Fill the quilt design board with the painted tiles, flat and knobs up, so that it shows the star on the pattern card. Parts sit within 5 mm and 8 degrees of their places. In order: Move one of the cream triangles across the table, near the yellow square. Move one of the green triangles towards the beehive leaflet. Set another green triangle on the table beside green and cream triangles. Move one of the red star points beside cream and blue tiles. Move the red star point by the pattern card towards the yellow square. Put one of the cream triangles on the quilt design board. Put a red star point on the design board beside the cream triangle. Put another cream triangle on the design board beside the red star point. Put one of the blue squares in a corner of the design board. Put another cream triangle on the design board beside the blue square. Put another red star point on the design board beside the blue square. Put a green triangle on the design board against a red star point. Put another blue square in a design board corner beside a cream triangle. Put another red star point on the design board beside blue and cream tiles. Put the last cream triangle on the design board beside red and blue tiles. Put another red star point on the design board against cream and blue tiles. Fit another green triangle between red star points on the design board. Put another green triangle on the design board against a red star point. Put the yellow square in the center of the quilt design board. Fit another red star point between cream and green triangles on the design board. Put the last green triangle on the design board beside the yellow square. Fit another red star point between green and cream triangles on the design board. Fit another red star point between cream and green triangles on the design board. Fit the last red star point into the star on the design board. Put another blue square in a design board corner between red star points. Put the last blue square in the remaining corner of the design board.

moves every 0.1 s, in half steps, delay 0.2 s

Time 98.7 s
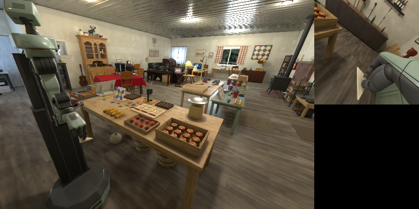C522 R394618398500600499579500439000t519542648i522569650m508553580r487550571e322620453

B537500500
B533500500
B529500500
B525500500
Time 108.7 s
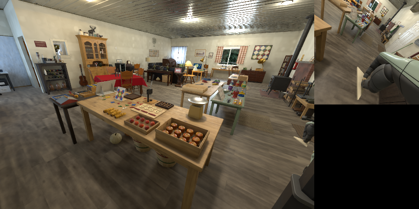C522 R754618414501600500565500576000t519542649i522569650m508553580r487550571e695620345

R501500497 B512501513
B508501509
B504501505
R499498498 B505501503
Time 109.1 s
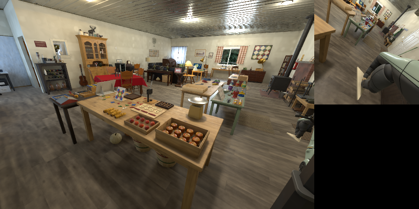C522 R754618423501600500561500579000t519542649i522569650m508553580r487550571e697620350

R499498498 B514501502
B524501500
B526501495
B518500492
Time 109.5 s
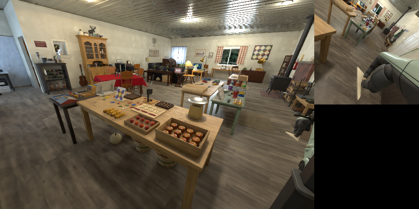C522 R754617427501600501560499580000t519542649i522569650m508553580r487550571e701620355

hold
hold
hold
hold
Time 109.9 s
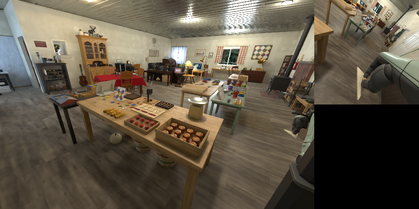C522 R761618433500600500561500579000t519542649i522569650m508553580r487550571e704620358

hold
hold
hold
hold
